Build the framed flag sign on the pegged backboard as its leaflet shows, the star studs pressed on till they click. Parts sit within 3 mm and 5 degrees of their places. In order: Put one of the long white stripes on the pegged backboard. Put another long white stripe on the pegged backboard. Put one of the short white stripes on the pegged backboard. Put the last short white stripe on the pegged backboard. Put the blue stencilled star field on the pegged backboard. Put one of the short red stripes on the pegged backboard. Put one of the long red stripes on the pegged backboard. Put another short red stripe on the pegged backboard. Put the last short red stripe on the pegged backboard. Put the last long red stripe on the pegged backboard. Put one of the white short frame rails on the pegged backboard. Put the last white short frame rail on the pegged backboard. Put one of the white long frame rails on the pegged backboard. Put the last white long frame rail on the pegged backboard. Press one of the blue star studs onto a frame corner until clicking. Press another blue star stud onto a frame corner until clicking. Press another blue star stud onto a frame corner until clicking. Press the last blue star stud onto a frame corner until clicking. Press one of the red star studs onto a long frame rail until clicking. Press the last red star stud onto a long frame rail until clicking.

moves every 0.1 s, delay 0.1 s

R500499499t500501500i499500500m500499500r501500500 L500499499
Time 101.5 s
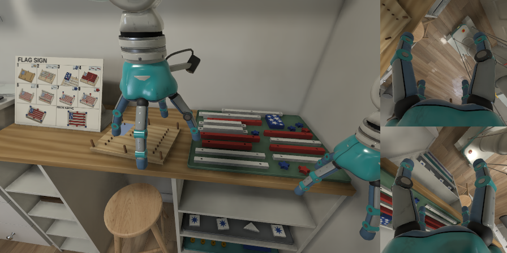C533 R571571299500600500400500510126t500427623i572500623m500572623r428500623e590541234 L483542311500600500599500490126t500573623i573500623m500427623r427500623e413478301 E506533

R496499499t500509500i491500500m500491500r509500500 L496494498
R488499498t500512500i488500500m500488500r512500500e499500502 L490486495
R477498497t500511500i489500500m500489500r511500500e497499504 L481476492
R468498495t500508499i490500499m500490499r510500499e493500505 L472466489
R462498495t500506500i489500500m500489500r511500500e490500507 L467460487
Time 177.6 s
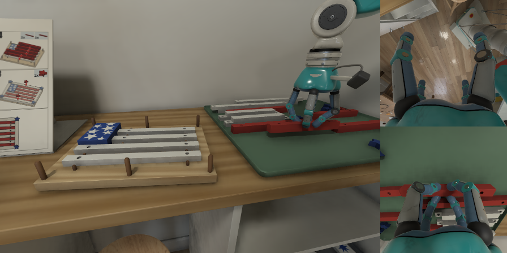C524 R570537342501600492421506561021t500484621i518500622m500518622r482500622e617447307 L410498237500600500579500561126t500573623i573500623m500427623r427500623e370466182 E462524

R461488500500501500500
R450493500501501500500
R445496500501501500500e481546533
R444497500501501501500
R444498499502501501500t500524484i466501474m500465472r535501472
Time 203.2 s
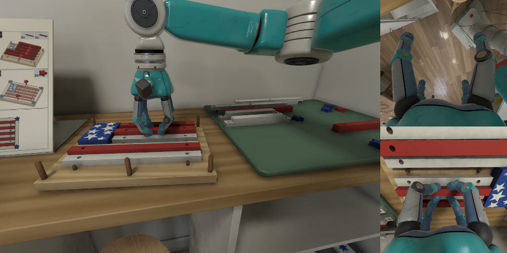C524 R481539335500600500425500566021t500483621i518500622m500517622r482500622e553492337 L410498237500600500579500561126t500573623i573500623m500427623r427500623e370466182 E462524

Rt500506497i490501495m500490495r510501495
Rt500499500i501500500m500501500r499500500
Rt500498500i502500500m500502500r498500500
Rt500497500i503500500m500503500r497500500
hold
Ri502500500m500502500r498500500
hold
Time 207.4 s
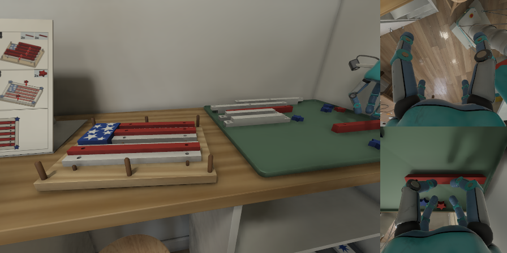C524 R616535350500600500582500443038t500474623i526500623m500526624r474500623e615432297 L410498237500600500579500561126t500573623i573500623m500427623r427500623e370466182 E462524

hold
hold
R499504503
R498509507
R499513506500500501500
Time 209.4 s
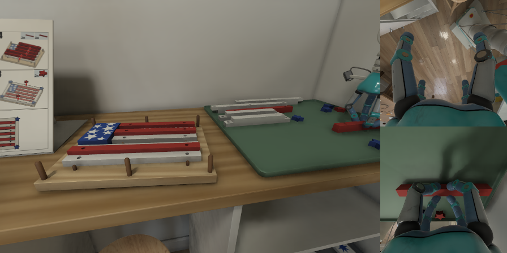C524 R616543352500600500582500443021t500483622i518500622m500518622r482500622e616438301 L410498237500600500579500561126t500573623i573500623m500427623r427500623e370466182 E462524

Ri472500481m500472481r528500482
R499498499
R498491499501498500500
R494484498501496500500
R480483493500491500500
R466485488500485500500
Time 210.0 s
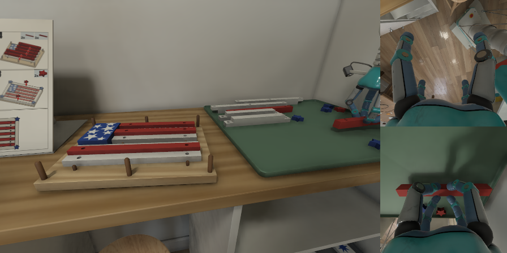C524 R614539351500600500585501447021t500483622i518500622m500518622r482500622e616435299 L410498237500600500579500561126t500573623i573500623m500427623r427500623e370466182 E462524

R456489484500479500500
R451492481500474500500
R451495480500472500500e499496497
R453496481500470500500m500471481
R454496482500469500500
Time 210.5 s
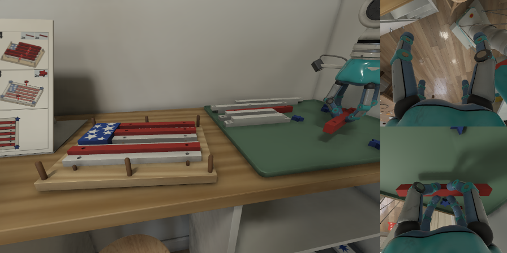C524 R589534342500600501599500489021t500483622i518500622m500518622r482500622e613429296 L410498237500600500579500561126t500573623i573500623m500427623r427500623e370466182 E462524

R456496483500469500500
R458496485500470500500
R459496486499470500500
R460496487499469500500
R460496488500469500500
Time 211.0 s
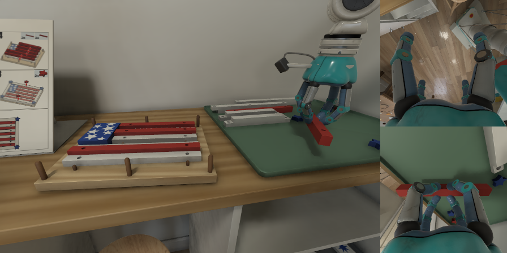C524 R566533334500600500588500547021t500483622i518500622m500518622r482500622e614434300 L410498237500600500579500561126t500573623i573500623m500427623r427500623e370466182 E462524

R460496489500470500500
R461497490500470500500
R460497491500469500500
R460496493500469500500
R459496494500470500500e473552532
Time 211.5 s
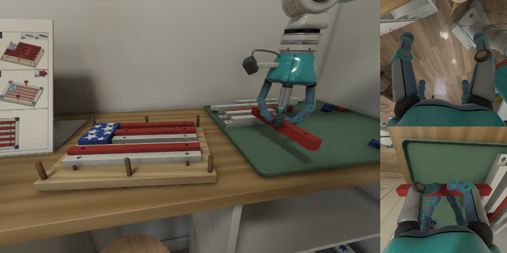C524 R542531329500600500542500591021t500483622i518500622m500518622r482500622e613466318 L410498237500600500579500561126t500573623i573500623m500427623r427500623e370466182 E462524

R459496494500470500500e465542529
R458496494500469500500e459534527
R457497495500469499500
R456496497500470499500
R454495497500470500500
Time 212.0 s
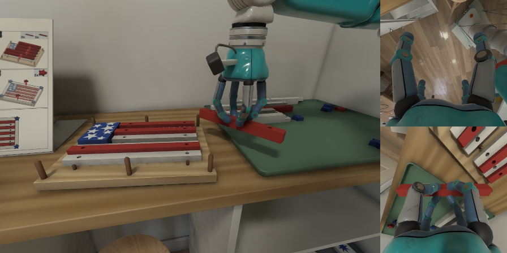C524 R521529327500600500491500600021t500483622i518500622m500518622r482500622e595482330 L410498237500600500579500561126t500573623i573500623m500427623r427500623e370466182 E462524

R452495497500469500500
R449496498500470500500e448498513
R448497498500472500500e447494509
R450499498500475500500
R458503497500481501500
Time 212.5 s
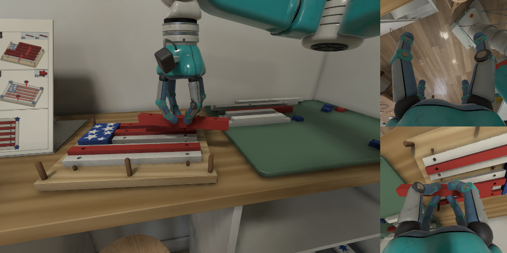C524 R493528326501600500439501579021t500483622i518500622m500518622r482500622e566486338 L410498237500600500579500561126t500573623i573500623m500427623r427500623e370466182 E462524

R468507497500486501500
R482509498501491501500
R493508498501496500500
R499504499500499500500
hold
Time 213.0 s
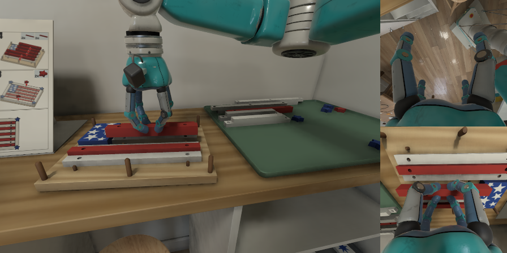C524 R481533325501600500425501566021t500483622i518500622m500518622r482500622e551489337 L410498237500600500579500561126t500573623i573500623m500427623r427500623e370466182 E462524

hold
hold
R501499500
R502500500500499500500
R502501500
R501502499500500500500
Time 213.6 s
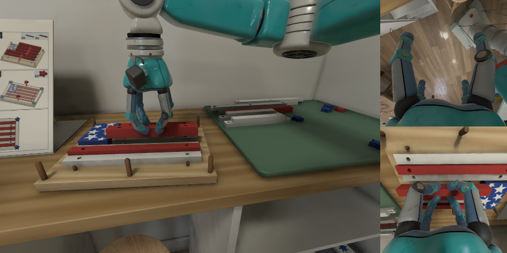C524 R481533326501600500425501566021t500483622i518500622m500518622r482500622e552489337 L410498237500600500579500561126t500573623i573500623m500427623r427500623e370466182 E462524

R500503499
R500504499
R500504500
R500504500
R500504500
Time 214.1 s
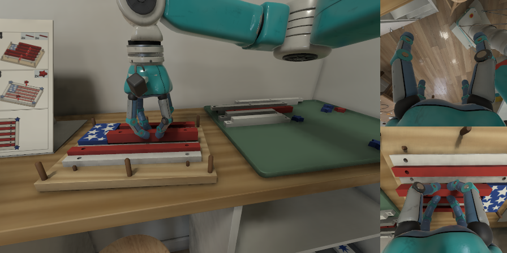C524 R481536326501600500425501566021t500483622i518500622m500518622r482500622e552490337 L410498237500600500579500561126t500573623i573500623m500427623r427500623e370466182 E462524

R501504499
R501504499
R501504499
R500503499
hold
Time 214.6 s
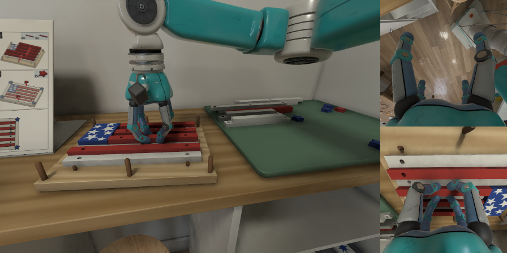C524 R481539326501600500425501566021t500483622i518500622m500518622r482500622e552492337 L410498237500600500579500561126t500573623i573500623m500427623r427500623e370466182 E462524

hold
Rt500515492i477501487m500477487r522501488
Rt500505498i492500497m500492497r508500497
Rt500499500i501500500m500501500r499500500
Rt500498500i502500500m500502500r498500500
Rt500497500i503500500m500503500r497500500
Rt500497500i503500500m500503500r497500500
hold
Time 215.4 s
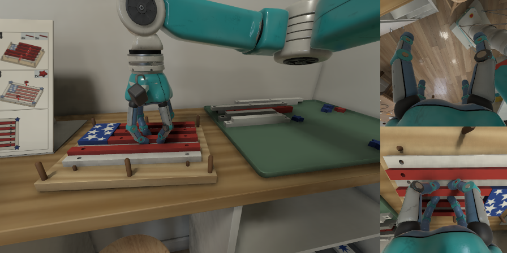C524 R481539326501600500425501566027t500480622i520500622m500520622r479500622e552492337 L410498237500600500579500561126t500573623i573500623m500427623r427500623e370466182 E462524

Rt500498500i502500500m500502500
R501498500i502500500m500502500
R501491500m500502500r499500500
R504483502i501500500
R514482510t500499500
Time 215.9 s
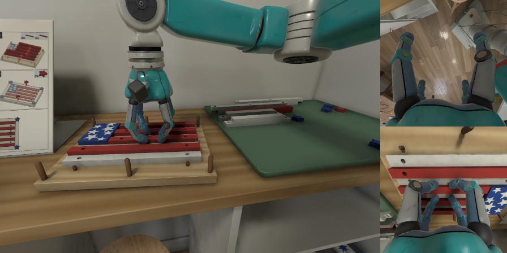C524 R481537326501600500425501566032t500478622i523500622m500523622r477500622e552491337 L410498237500600500579500561126t500573623i573500623m500427623r427500623e370466182 E462524

R525485519500499500500t500502501i498500501m500498501r502500501
R534489526500498500500t500503499i495500499m500495499r505500499
R540493531500498500500t500514494i480500491m500480491r520500491
R542496532500498500500t500503499i496500499m500496499r504500499
R543497532500498500500t500510496i485500493m500486493r515500493
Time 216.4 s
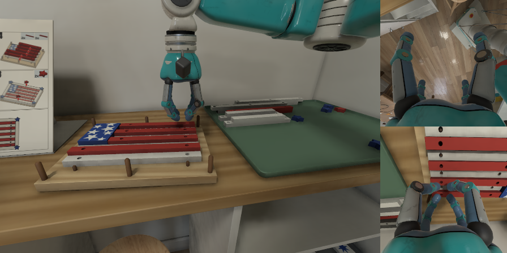C524 R498531339501600500423501564014t500485620i513500619m500513619r487500619e567486338 L410498237500600500579500561126t500573623i573500623m500427623r427500623e370466182 E462524

R543497532500497500500t500493503i508500504m500508504r492500504
R543497533501497500500t500494503i508500504m500508504r492500504
R543497533501497500500
R542497533500497500500
R542497533500498500500
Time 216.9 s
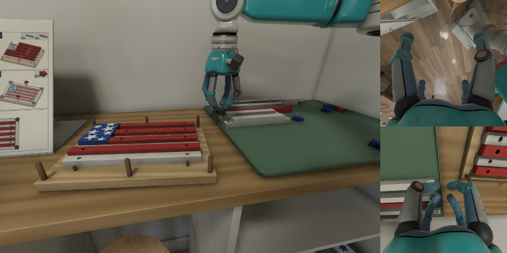C524 R521530357500600500420500560025t500480623i518500623m500519623r482500623e588480334 L410498237500600500579500561126t500573623i573500623m500427623r427500623e370466182 E462524

R543497532500498500500e521486491
R543497532501497500500
R542497533501497500500
R542500532500498500500
R541503530500498500500
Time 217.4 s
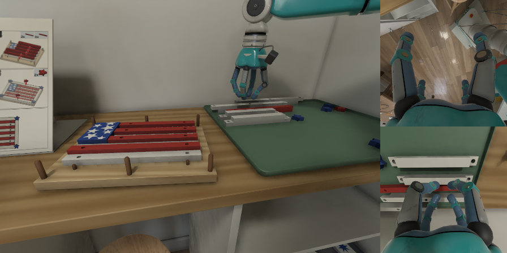C524 R544529375500600500417500556026t500480623i519500623m500520623r481500623e599473328 L410497237500600500579500561126t500573623i573500623m500427623r427500623e370466182 E462524

R533507525
R525510519501499499500
R515510511
R507509505
R502505501
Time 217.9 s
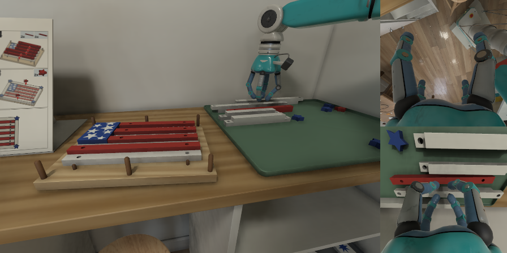C524 R558534385500600500416500554026t500480623i519500623m500520623r481500623e601474327 L410497237500600500579500561126t500573623i573500623m500427623r427500623e370466182 E462524

hold
hold
hold
R501500496t500503500i497500500m500497500r503500500
R502502494500499501500t500506498i491500497m500492497r509500497
R502504495t500503500i497500500m500497500r502500500
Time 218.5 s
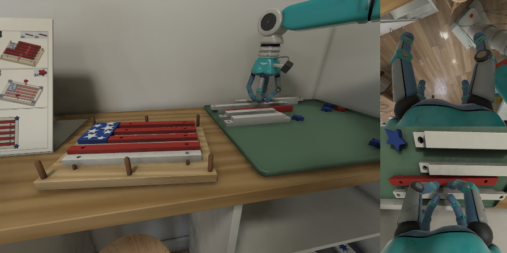C524 R558535385501600500416500554026t500480623i519500623m500519623r481500623e601475327 L410498237500600500579500561126t500573623i573500623m500427623r427500623e370466182 E462524

R501506498t500507497i490500496m500490496r510500496
R500506500t500498501i502500501m500502501r498500501
R500506500t500496501i505500501m500505501r495500501
R501503499
hold
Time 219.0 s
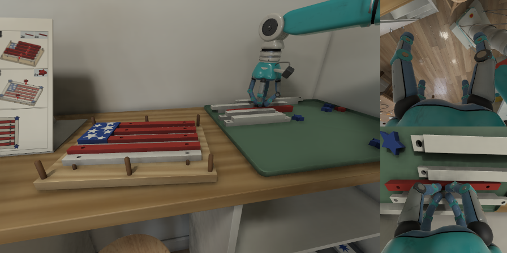C524 R558539384500600500416500554017t500484622i514500622m500515622r486500622e602476327 L410497237500600500579500561126t500573623i573500623m500427623r427500623e370466182 E462524

hold
R500499499t500497500i504500500m500504500r496500500
hold
hold
hold
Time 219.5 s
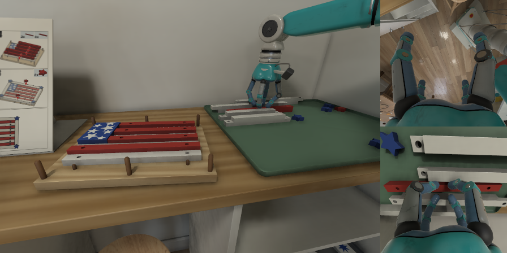C524 R558539384500600500416500554030t500479623i521500623m500522623r479500623e602476327 L410497237500600500579500561126t500573623i573500623m500427623r427500623e370466182 E462524

Rt500497500i503500500m500503500r497500500
R501499499
R501499498t500497500
hold
Rt500498500i503500500m500502500r498500500
hold
Ri502500500
R500501500
R500503500
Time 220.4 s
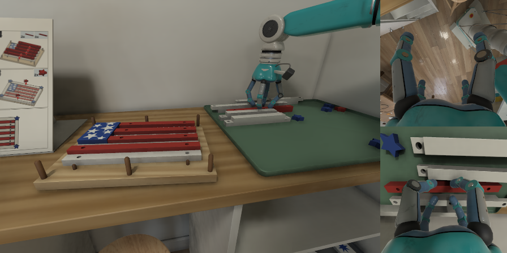C524 R558539384500600500416500554038t500474623i526500623m500526623r474500623e602476326 L410497237500600500579500561126t500573623i573500623m500427623r427500623e370466182 E462524

R500505499i501500501
R501506499
hold
hold
Rt500504500i496500500m500497500r503500500
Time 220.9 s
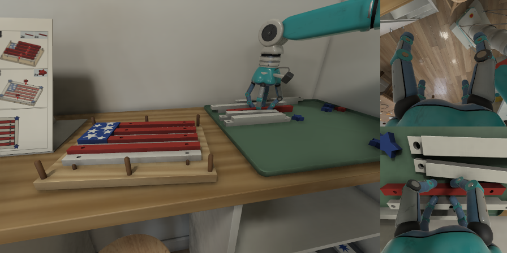C524 R558542384500600500416500554039t500474623i526500623m500526623r474500623e602477326 L410497237500600500579500561126t500573623i573500623m500427623r427500623e370466182 E462524

Rt500505500i495500500m500490500r509500500
Ri495500500r507500500
Rt500505500i495500500m500496500r504500500
Rt500503500i495500500m500497500r504500500
Rt500506497i491500496m500491496r509500496
Rt500518490i474500484m500473483r526500484
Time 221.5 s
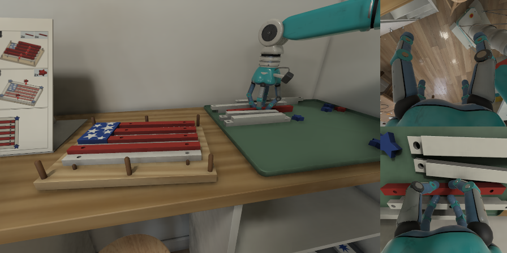C524 R558542384500600500416500554027t500480623i521500624m500520623r480500623e602477326 L410497237500600500579500561126t500573623i573500623m500427623r427500623e370466182 E462524

R500499499t500527482i463500471m500462470r537500471
Rt500525483i465500473m500464472r535500473
Rt500524484
hold
Rt500524484i464500472m500464470r535500472
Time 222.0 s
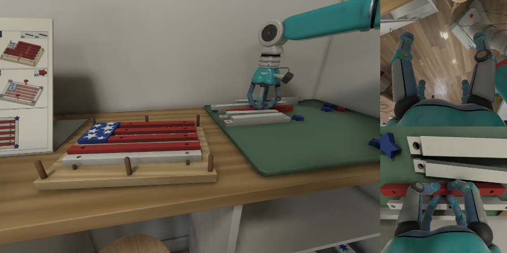C524 R558542383500600500416500554021t500483621i518500622m500517622r483500622e602477326 L410497237500600500579500561126t500573623i573500623m500427623r427500623e370466182 E462524

Rm500463470
R501497500
R501489500
R499479498
R494471493501501500500
R487468487
R476472478500501500500
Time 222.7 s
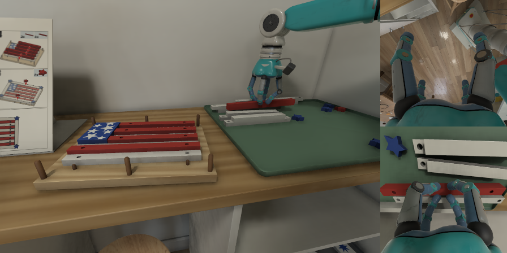C524 R557534382500600500416500554021t500483621i518500622m500517622r483500622e603474326 L410497237500600500579500561126t500573623i573500623m500427623r427500623e370466182 E462524

R467481470e497490501
R463489465500502500500e495494503
R462495464
R461499463499502501500
R461498464499502501500
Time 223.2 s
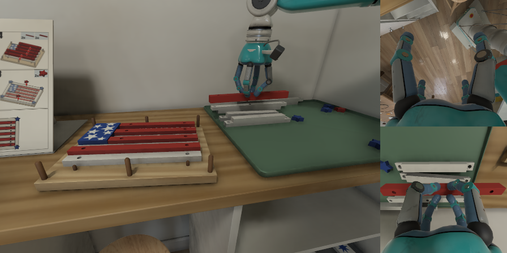C524 R540526367500600501417500556021t500483621i518500622m500517622r483500622e601470327 L410498237500600500579500561126t500573623i573500623m500427623r427500623e370466182 E462524

R461498464500502501500
R461499463500502500500
R461499463500503500500
R461499464i464501472r535501472
R461499464500502501500i464501472r535501472
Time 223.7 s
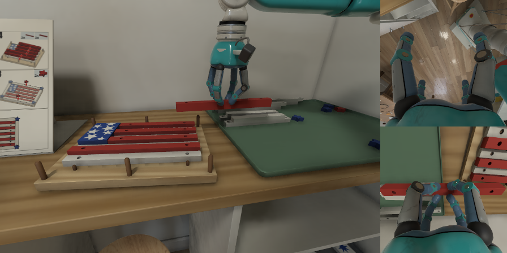C524 R519526347500600501420499560021t500483621i518500622m500517622r483500622e590477333 L410498237500600500579500561126t500573623i573500623m500427623r427500623e370466182 E462524

R462499464500502501500i464501472r535501472
R462499463499502500500i464502472r535502472
R461499463500502500500i464502472m499463470r535502472
R461499463500502500500i464502472m499463470r535502473
R462499464500502500500i464502472m499463470r535502473
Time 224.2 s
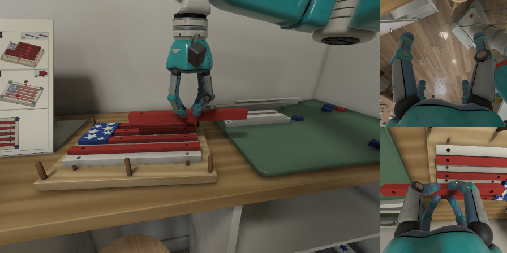C524 R497526328499600502422498563021t500483621i518500622m500517622r483500622e568484338 L410498237500600500579500561126t500573623i573500623m500427623r427500623e370466182 E462524

R463502465500502501500i464502472m499463470r535502473e455498499
R465506466t500524485i464502472m499463470r535502473e458494497
R472511473500501500500i464502472m499463470r535502473e465501495
R480515481500501500500i464502472m499464470r535502473
R489513489t500523485i464502472m499464470r535502473
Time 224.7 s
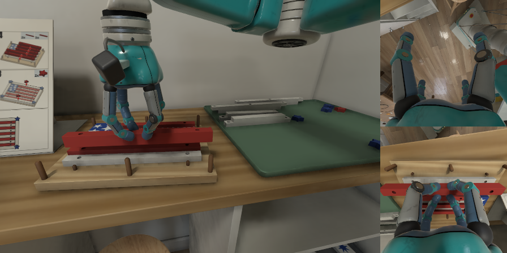C524 R478529310500600502424498565021t500483621i518500622m500517622r483500622e545484337 L410498237500600500579500561126t500573623i573500623m500427623r427500623e370466182 E462524

R497510495i465502472m499464470r535502473
R500505499i465502472m499464470r535502473
Ri464502472m499464470r535502473
Ri464502472m499463470r535502473
Ri464502472m499463470r535502473
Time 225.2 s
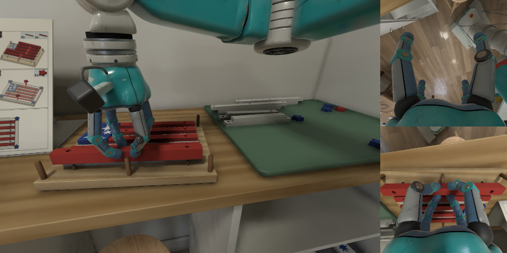C524 R475534308499600502424498565021t500483621i518500622m500517622r483500622e541487336 L410498237500600500579500561126t500573623i573500623m500427623r427500623e370466182 E462524

Ri464502472m499463470r535502473
R502499499i464502472m499463470r535502473
R502500499i464503472m499463470r535503473
R501501499i464503472m499463469r535503472
R501502500i464503472m499463469r535503472
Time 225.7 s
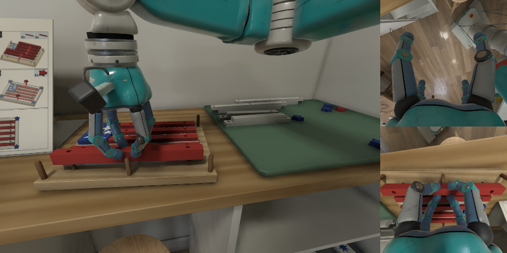C524 R475534307499600502424498565021t500483621i518500622m500517622r483500622e541488336 L410498237500600500579500561126t500573623i573500623m500427623r427500623e370466182 E462524

R500503500i464503472m499463469r535503472
R500504500i464503472m499463469r535503472
R501504499i464503472m499463469r535503472
R501503499i464503472m499463469r535503472
R501503499i464503472m499463469r535503472
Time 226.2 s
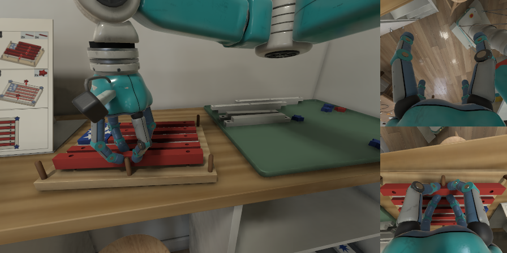C524 R475537308499600502424498565021t500483621i518500622m500517622r483500622e542489336 L410498237500600500579500561126t500573623i573500623m500427623r427500623e370466182 E462524

R501503499i464503472m499463469r535503472
R501502499i464503472m499463469r535503472
R501500499501500500500i464503472m499463469r535503472
Ri464503472m499464470r535503472
Ri464503472m499463469r535503472
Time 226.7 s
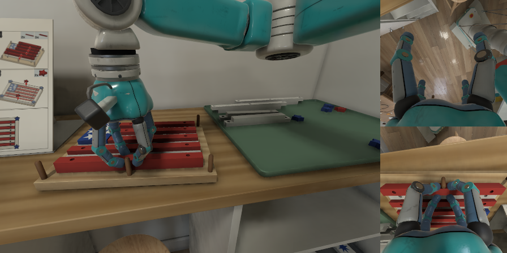C524 R475538308499600502424497565021t500483621i518500622m500517622r483500622e542490336 L410498237500600500579500561126t500573623i573500623m500427623r427500623e370466182 E462524

Rt500518490i471502481m499470479r528502481
Rt500506497i489501495m500488495r511501495
Rt500499500i501500500m500501500r499500500
Rt500498500i502500500m500502500r498500500
Rt500497500i503500500m500503500r497500500
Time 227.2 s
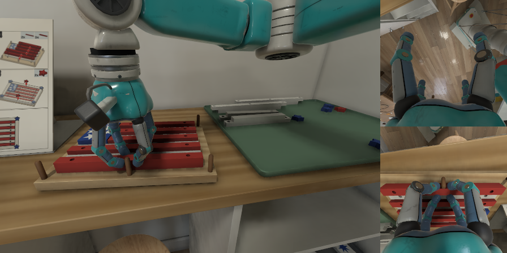C524 R475538307499600503424497565023t500481622i519500622m500517623r483500622e542490336 L410498237500600500579500561126t500573623i573500623m500427623r427500623e370466182 E462524

hold
Ri502500500m500502500r498500500
hold
R500498500
R500490500
R502482501
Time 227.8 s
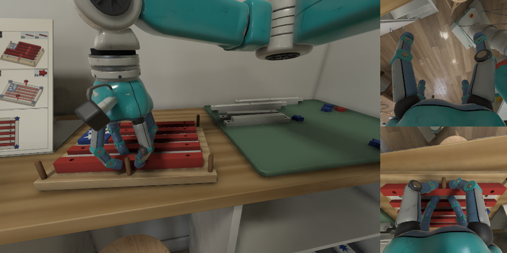C524 R475538307499600503424498565029t500478622i523500622m500521622r479500622e542490336 L410498237500600500579500561126t500573623i573500623m500427623r427500623e370466182 E462524

R511479508500499500500m500502500r499500500
R521481517t500496501i504500501m500506501r495500501
R531487525499499500500t500495501i505500501r494500501
R537493530499499500500t500495501
R540498533500498500500m500503500
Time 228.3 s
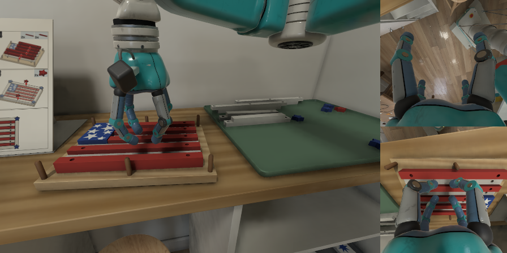C524 R483530314499600502424498564036t500475623i525500623m500525623r476500623e552484338 L410498237500600500579500561126t500573623i573500623m500427623r427500623e370466182 E462524

R540500533500498500500r498500500
R540501533500498499500
R540501533500498499500
R540501533500498500500
R540501533500498500500
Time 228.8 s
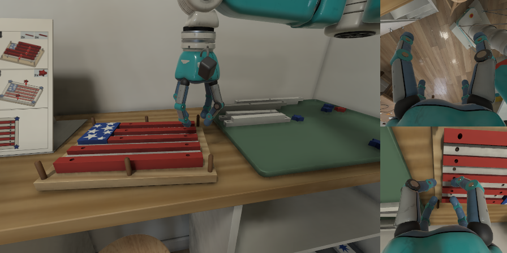C524 R505530333499600501421499562042t500473623i527500623m500528623r472500623e578480337 L410498237500600500579500561126t500573623i573500623m500427623r427500623e370466182 E462524

R540501533500498500500
R540501533499498499500
R540501533500498499500
R540501533500498500500e523486488
R539501532e520485488
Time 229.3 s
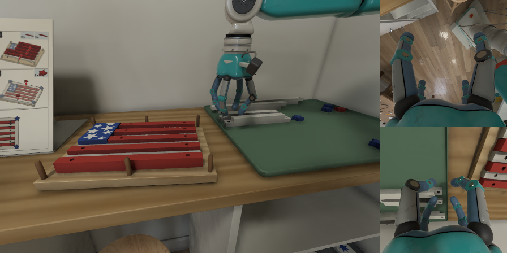C524 R529532352500600500419500558042t500473623i527500623m500528623r472500623e599472328 L410498237500600500579500561126t500573623i573500623m500427623r427500623e370466182 E462524

R537501530500499500500
R532501526
R525500521500499499500
R517499514
R511499507
